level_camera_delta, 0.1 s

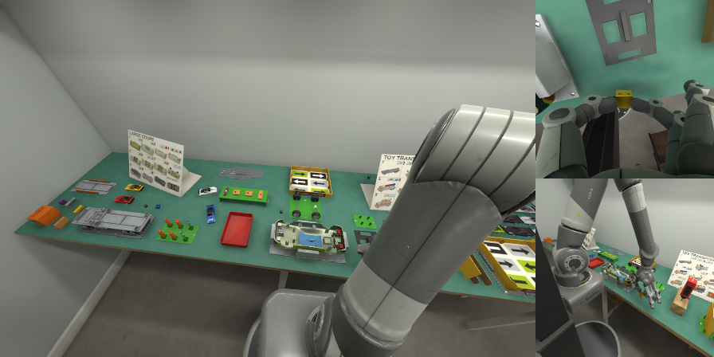R 434 744 271, 7 100 -2, 93 -7 -36, 20, tips 0 -24 158, 30 104 172, 0 20 160, -30 102 173. Base. Camera 812, 0 71 70, 100 0 0

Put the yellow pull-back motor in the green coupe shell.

R485458509499498501485t500507497i500495502m500489495r500495502 B500500500
